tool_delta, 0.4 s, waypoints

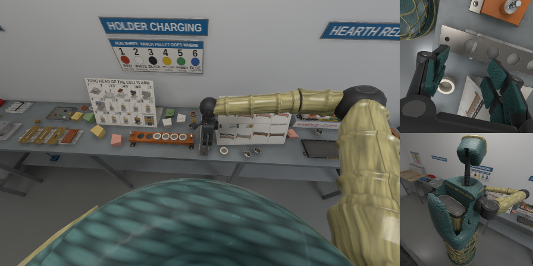R 43 677 456, 1 100 -1, 5 1 100, 60. Base. Camera 1638, 0 81 59, 100 0 0

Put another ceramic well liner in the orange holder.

R400476542500500500503 B500500500
